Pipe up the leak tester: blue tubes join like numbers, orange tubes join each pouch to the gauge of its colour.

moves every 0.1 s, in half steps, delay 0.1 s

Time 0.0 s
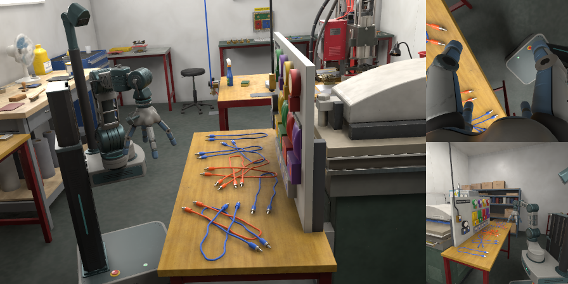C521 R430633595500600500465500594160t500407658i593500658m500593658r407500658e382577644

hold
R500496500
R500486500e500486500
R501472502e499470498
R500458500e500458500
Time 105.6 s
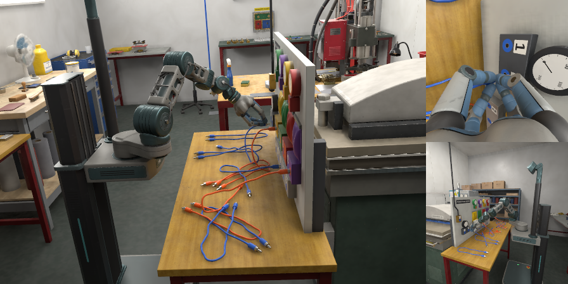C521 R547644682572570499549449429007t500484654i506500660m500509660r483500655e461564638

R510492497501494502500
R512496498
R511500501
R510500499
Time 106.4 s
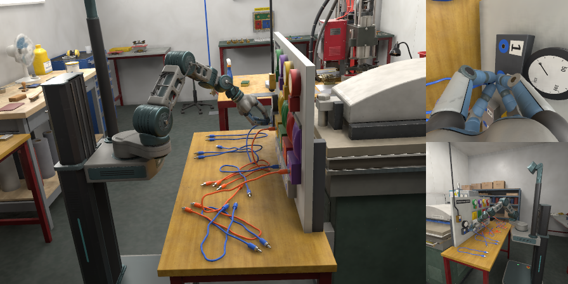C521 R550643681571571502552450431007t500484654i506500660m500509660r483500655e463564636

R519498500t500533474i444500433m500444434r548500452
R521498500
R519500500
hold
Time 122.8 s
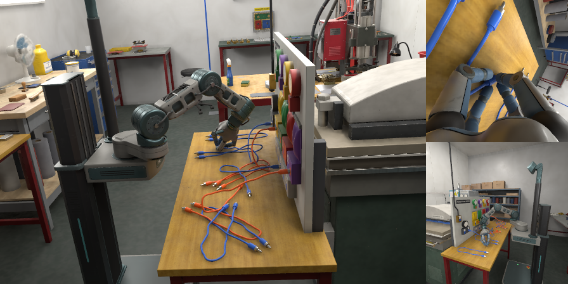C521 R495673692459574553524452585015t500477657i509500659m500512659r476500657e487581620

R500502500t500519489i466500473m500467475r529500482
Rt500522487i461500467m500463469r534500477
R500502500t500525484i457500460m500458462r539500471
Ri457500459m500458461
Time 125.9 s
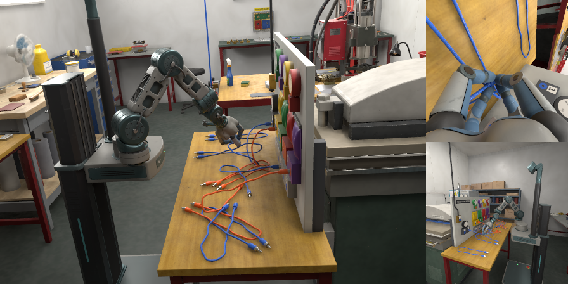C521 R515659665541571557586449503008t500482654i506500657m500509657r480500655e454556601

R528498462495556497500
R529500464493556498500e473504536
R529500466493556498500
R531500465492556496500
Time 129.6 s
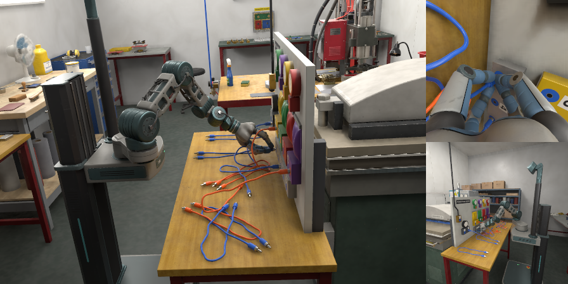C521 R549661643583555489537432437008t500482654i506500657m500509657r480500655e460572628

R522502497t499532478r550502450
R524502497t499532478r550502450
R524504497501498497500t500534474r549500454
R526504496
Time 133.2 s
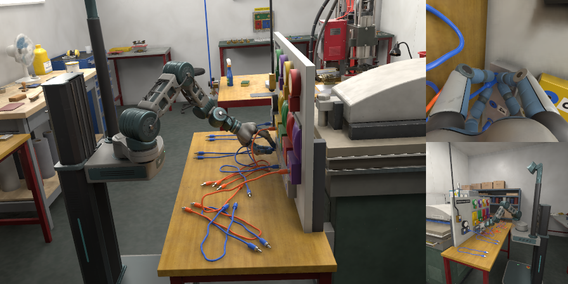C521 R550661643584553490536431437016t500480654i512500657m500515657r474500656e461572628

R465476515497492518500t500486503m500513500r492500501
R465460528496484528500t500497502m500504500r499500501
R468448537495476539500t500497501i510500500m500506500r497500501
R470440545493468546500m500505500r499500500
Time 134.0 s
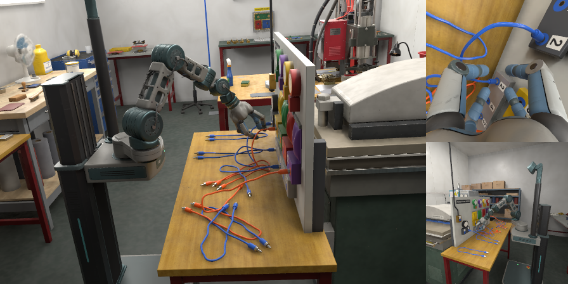C521 R536646655555583506578451462051t500466657i535500657m500535657r466500657e454553613

R456480528482442522500
R456484526483442518500
R457488522484442515500
R456492520485440513500
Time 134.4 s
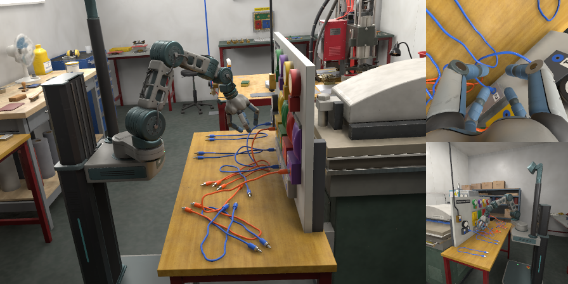C521 R526642662536592513593463504050t500466657i535500657m500535657r466500657e454550610

R453494519487440510500
R453496519488440510500
R455498516490438509500
R455500516490438509500
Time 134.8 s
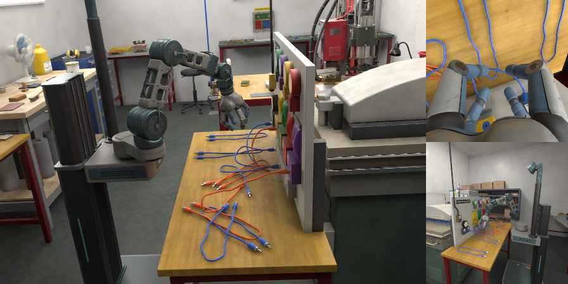C521 R516640666522596516584472547050t500466657i535500657m500534657r466500657e454549610

R454502514492440509500e500506500
R457506516495440510500
R458508513497438511500
R460512512498438515500
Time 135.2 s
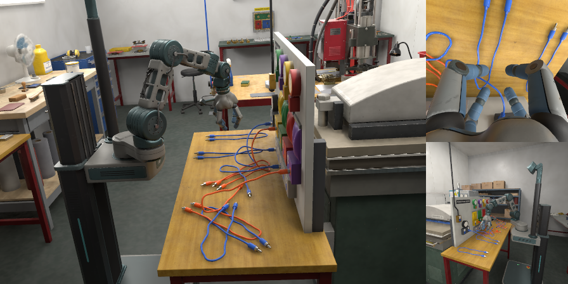C521 R505641669507598518551481584050t500466657i535500657m500534657r466500657e455549610

R459514511501440516500
R461516508504442520500
R463520507507442521500
R464524507508444525500
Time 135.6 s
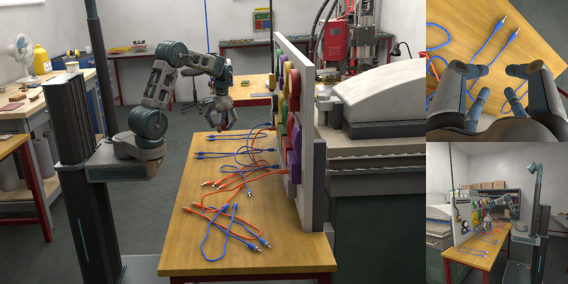C521 R497643671489598518518484597050t500466657i535500657m500534657r466500657e459551612

R466528506511446528500
R468532504513446529500
R469536501516450533500
R471538501517454534500
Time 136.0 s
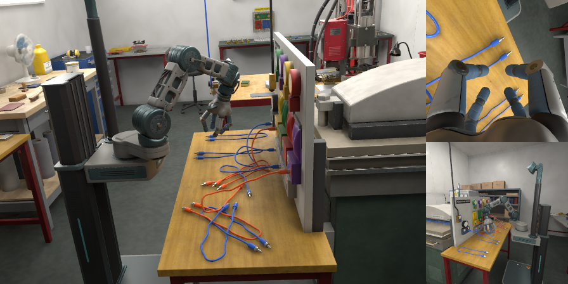C521 R489649672464592515481477595050t500466657i535500657m500534657r466500657e471558617

R475538499517460534500
R479536500516466531500
R483528499512476526500
R489520499510484518500
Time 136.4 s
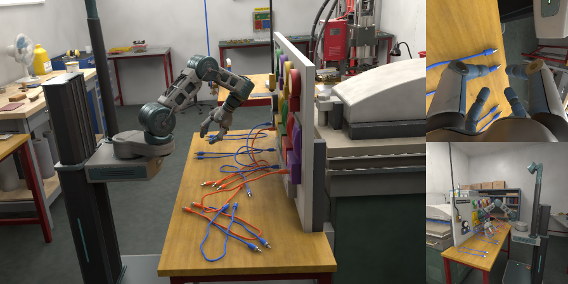C521 R483656672440579511461459582050t500466657i535500657m500534657r466500657e487569625

R493512498507490510500
hold
hold
hold
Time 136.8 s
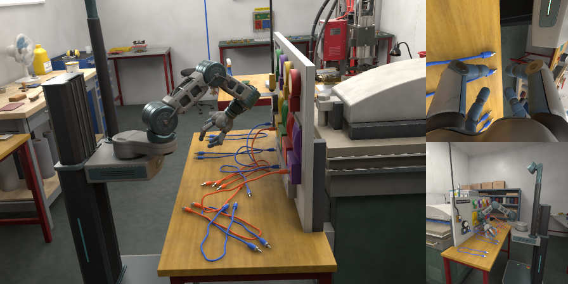C521 R481659672432573510458451577050t500466657i535500657m500534657r466500657e492574628

R491502492499500503500t500504500i496500500m500495500r504500500
R479504481499500504500
R468508470499500504500r504500500
R462516464500500506500t500504500i496500500m500496500r504500500
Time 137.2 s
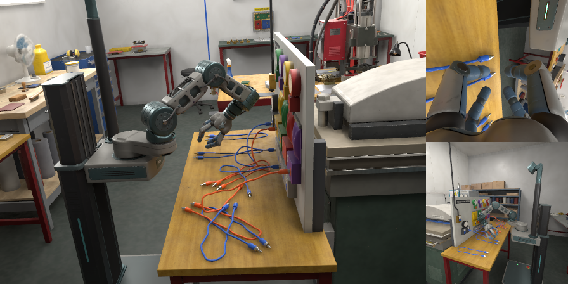C521 R478660669431572509459451577043t500469657i532500657m500531657r469500657e491574627

R468530470i496500500
R479544479t500499500i499500500m500499500r501500500e491526486
R491546490t500507497i488500496m500487495r512500495
R497542497500502500500t500501500i499500500m500499500r501500500
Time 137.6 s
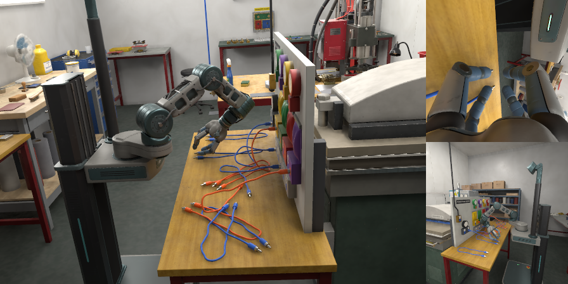C521 R472667664429570509461449577038t500471657i529500657m500528657r472500657e489576622

R500532500t500508498i489500496m500489496r511500496
R500522500t500513494i481500490m500481490r520500490
R500510500500500500500t500498502i503500502m500505502r496500502
R500504500t500498503i504500504m500503504r496500504
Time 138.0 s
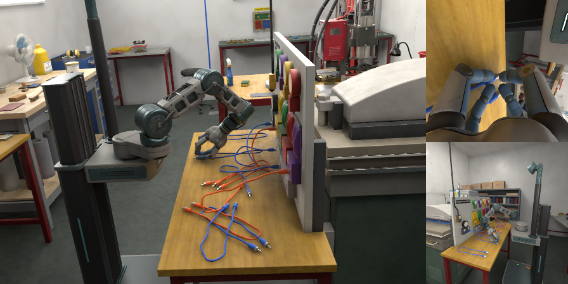C521 R472673664429569510461449577013t500481653i514500651m500513651r485500652e489581623

R500504500t500492504i508500507r489500506
R501504502i501500503m500501503
R501506502i497500501m500497501r496500501
R500508500i495500500m500495500
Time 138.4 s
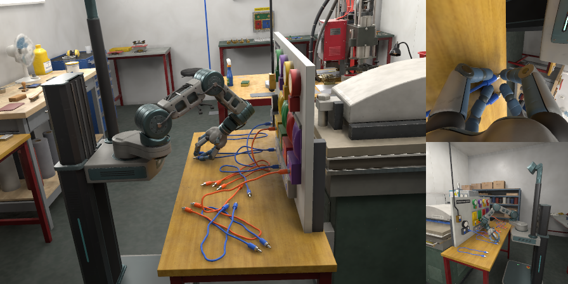C521 R472673664428569509461449577026t500476657i521500657m500520657r477500657e490581623

Ri495500500m500495500
Ri495500500m500495500
Ri495500500m500495500
Ri495500500m500495500
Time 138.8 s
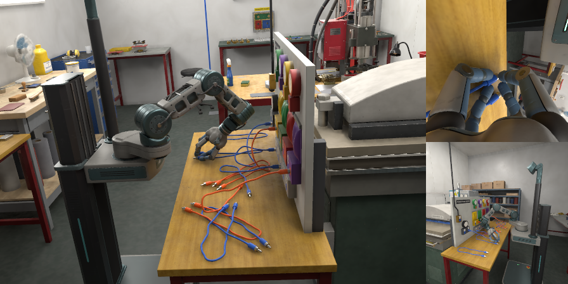C521 R472673664428569509461449577019t500477656i516500658m500515658r477500656e490582623

Ri495500500m500495500
Ri495500500m500495500
Ri494500500m500494500
R501504502i494500499
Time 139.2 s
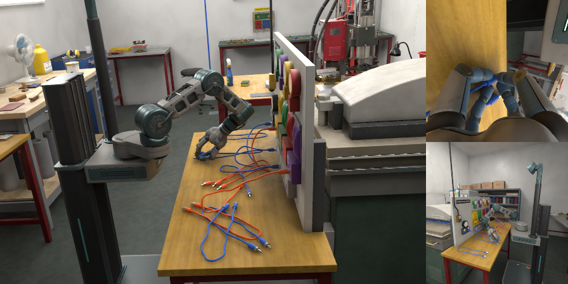C521 R472673664428569509461449577015t500477656i512500658m500511658r477500656e490582623

Rt500504498i487500492m500487492r509500496
R501502502t500520489i465500472m500465471r532500480
Rt500533478i451500448m500451447r548500460
Rt500533476i450500445m500451444r546500458
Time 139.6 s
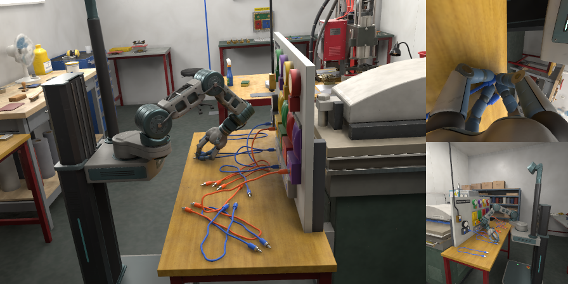C521 R472674664428569510461450577009t500479654i509500657m500508657r482500654e490582623

Rt500528482i455500456m500456456r540500468
Rt500523486i460500464m500461464r534500475
R499496498
R495482497499502498500
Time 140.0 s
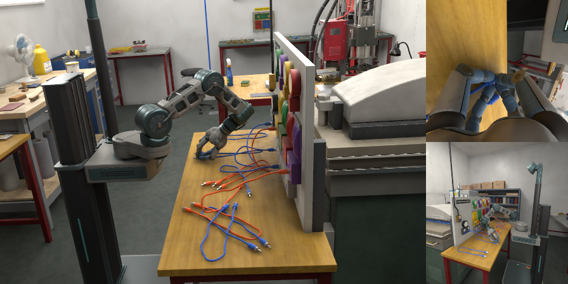C521 R472674664429569510461449577008t500480654i509500657m500507657r483500654e490582623

R490468495499508496500
R489456485496522493500
R490452474493534490500
R494458466494546487500
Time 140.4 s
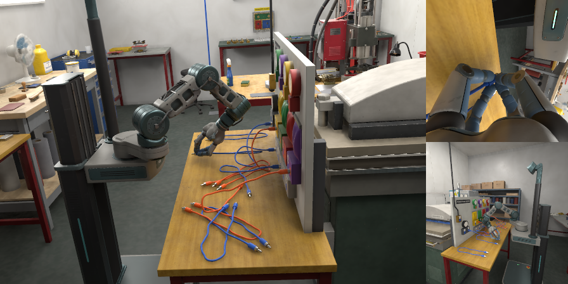C521 R470667662433572516468453582008t500480654i509500657m500507657r483500654e485575619

R498468465495552489500
R501478462498554492500
R503484461500556494500
R505488461501556496500
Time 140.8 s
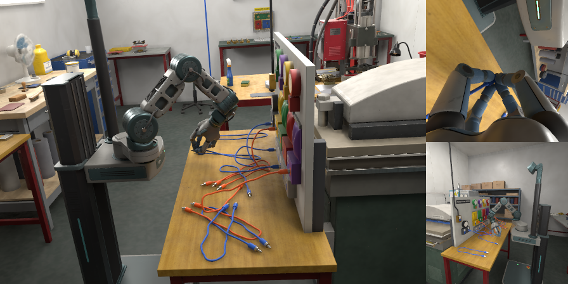C521 R470661655448578536498457590008t500480654i509500657m500507657r483500654e470563603

R506490460500556500500
R509492462501556502500r534499475
R511492461499556503500r534499475e443484451
R513490460497554503500r534499475
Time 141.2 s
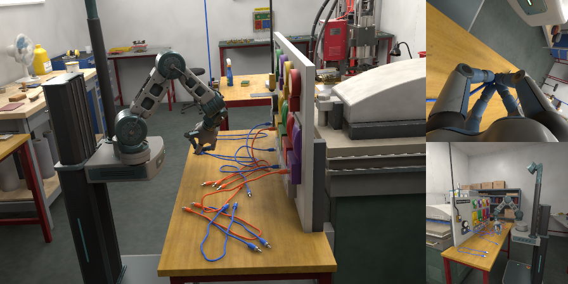C521 R473659647468578554534456583008t500480654i509500657m500507657r483500654e458556591

R513490460497554503500r534498475
R517492461495556504500r534498475
R517490461495556504500r534498475
R517490461495556504500t500525484i458500460m500458460r536498472
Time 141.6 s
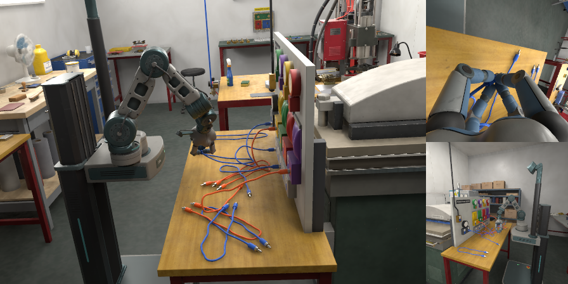C521 R476657639489579561566460564008t500480654i509500657m500507657r483500654e446552583

R520490462495556504500t500523486i459500464m500460464r534498475
R522490462494556502500r534498475
R522490462494556500500t500525484i458500460m500458460r536498472
R522490462494554500500t500523486i459500464m500460464r534498475
